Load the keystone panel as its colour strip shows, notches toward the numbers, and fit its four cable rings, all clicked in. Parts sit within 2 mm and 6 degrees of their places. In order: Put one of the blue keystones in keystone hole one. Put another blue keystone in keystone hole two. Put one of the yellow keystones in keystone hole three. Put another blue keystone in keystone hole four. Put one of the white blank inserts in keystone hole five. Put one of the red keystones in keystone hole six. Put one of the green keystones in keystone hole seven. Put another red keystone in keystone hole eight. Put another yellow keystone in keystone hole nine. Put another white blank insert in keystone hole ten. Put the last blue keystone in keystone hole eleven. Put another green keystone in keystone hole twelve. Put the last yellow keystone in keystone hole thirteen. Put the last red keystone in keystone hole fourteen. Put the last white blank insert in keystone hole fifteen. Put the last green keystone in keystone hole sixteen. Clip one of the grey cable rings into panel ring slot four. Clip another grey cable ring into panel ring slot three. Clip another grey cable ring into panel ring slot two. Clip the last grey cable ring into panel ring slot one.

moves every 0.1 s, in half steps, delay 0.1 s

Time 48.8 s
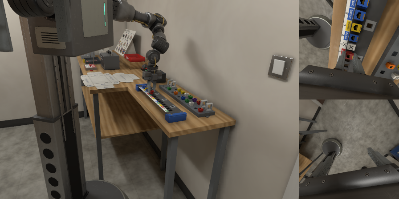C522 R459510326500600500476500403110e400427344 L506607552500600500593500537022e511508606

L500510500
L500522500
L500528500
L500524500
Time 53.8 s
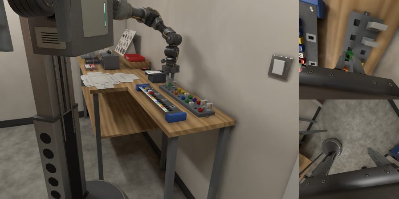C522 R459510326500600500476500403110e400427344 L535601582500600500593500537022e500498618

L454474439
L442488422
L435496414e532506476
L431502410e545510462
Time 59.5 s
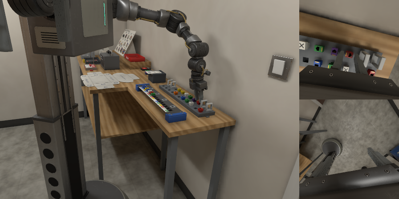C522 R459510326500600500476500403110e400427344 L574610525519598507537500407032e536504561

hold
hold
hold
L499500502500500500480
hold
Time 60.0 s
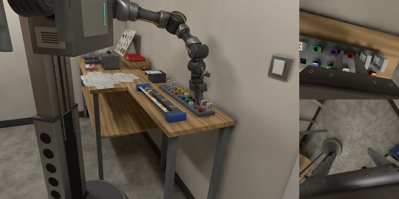C522 R459510326500600500476500403110e400427344 L574612525520598507537500407032e536505561

hold
hold
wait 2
L500476500
L497452501
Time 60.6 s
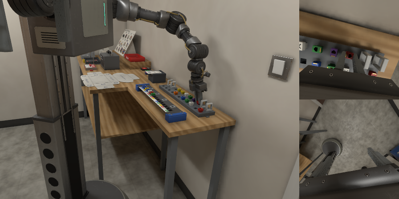C522 R459510326500600500476500403110e400427344 L574611525520598507537500407022e536505561

L485446504500510500500
L465460507499524502500
L438476516500544500500
L412492524500562500500
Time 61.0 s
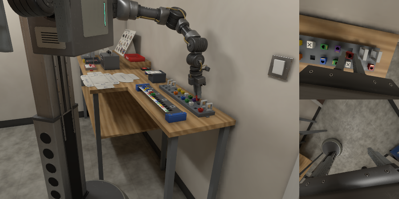C522 R459510326500600500476500403110e400427344 L570602526520598505526500403022e535498570

L395498526500572500500e473482578
L389500526499576502500e467490580
L387500525499580502500e456512585
L388500527499580502500
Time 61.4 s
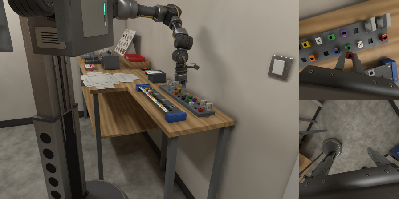C522 R459510326500600500476500403110e400427344 L548601531520598494474500403022e528497587

L391500526500578500500
L390502528500578500500
L392504525499578502500e443526566
L399508524499572502500
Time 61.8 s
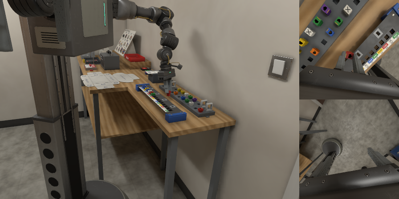C522 R459510326500600500476500403110e400427344 L525601537514598485426500433022e517500602

L424508518500554500500
L452506512500536500500
L477510506
L493514501500506500500
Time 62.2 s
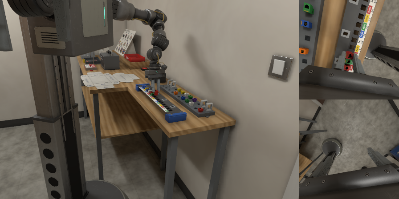C522 R459510327500600500476500403110e400427344 L511603540508598481407500462022e511503608

L500520500
L500520500
L500512500
hold
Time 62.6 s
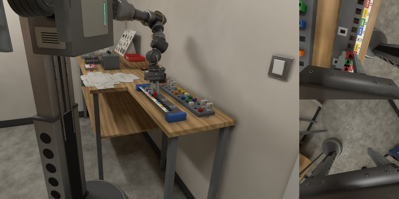C522 R459510326500600500476500403110e400427344 L510607540508598481407500463022e511506607

hold
hold
L500512500
L500524500
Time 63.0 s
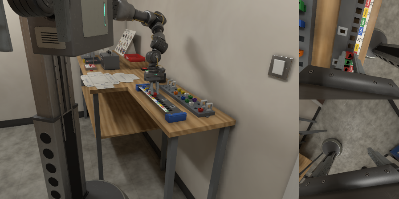C522 R459510326500600500476500403110e400427344 L510607540508598481407500463022e511506607

L500528500
L499522502
L499510502
L499500502
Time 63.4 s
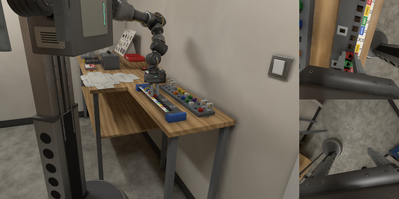C522 R458511326500600500476500403110e400427344 L511609540508598480407500463022e511507607

L499496502
hold
hold
hold
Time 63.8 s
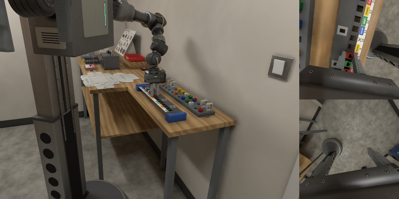C522 R459510326500600500476500403110e400427344 L511609540508598480407500463022e511507607

L500498500500500500510
L500500500
L500498500
L500492500
L499478502
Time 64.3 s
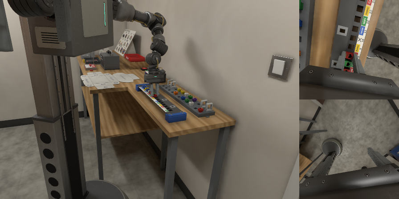C522 R459510326500600500476500403110e400427344 L511609540508598480407500463022e511507607

L501464503
L505466507502500501500
L517478515504500502500e502476505
L536490531505500503500e498474508
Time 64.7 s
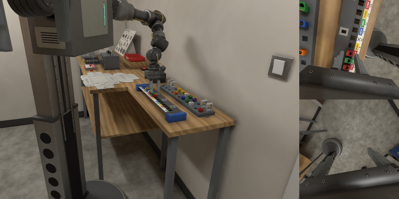C522 R459510326500600500476500403110e400427344 L512603541508598481407500463032e510503609

L553498546507500504500e492478512
L570502561509500504500e491478513
L579500570509500504500e495478506
L583500576512500504500
